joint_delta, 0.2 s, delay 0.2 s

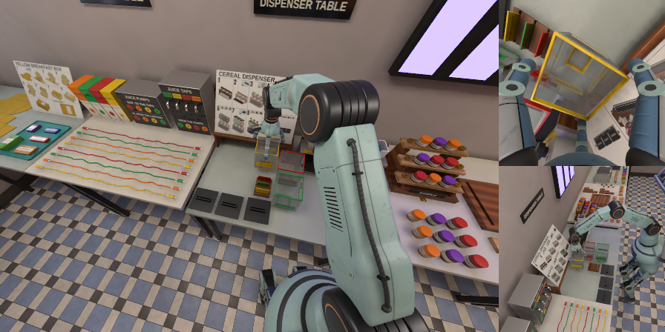R joints -7 43 72 -1 57 22, 595 74 127, 0 0 -100, 97 -25 0, 142, tips 0 -81 146, 70 41 147, -70 40 147. Torso joints 280. Base. Camera 45 205 721, 58 -4 -81, -7 -100 0

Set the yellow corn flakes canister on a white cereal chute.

R500501501500497500493t500506500i496497500m504498500 B500500500
